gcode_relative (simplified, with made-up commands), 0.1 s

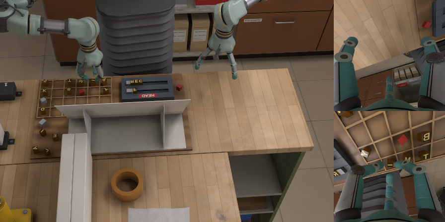R 349 -209 910, 0 0 -100, -82 -58 0, 30, tips 0 -23 147, 20 12 147, -20 12 146. L 442 259 991, 0 0 -100, 0 -100 0, 142, tips 0 82 147, 71 -41 147, -71 -41 147. Base. Camera 1572 -191 2214, -60 14 -78, 19 98 2

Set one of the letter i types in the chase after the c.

T1 G91 G1 X0.3 Y0.1 Z-0.3
T2 G91 G1 X0.4 Y0.2 Z-0.2
